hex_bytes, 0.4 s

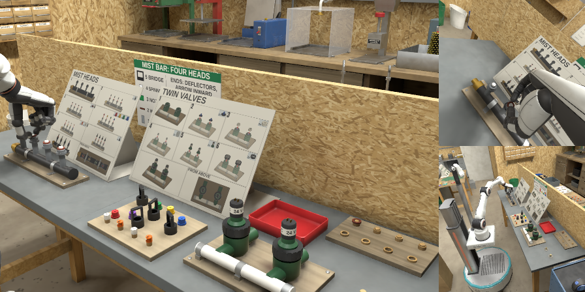R -591 483 1387, 2 100 5, 36 -5 93, 4, tips 24 47 154, 26 83 157, 9 62 97, -14 58 86, -30 57 78. Base. Camera 581, 0 35 94, 100 0 0

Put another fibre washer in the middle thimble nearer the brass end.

800800800800800800FEA800800800800800800800800800800800800800800800800800800
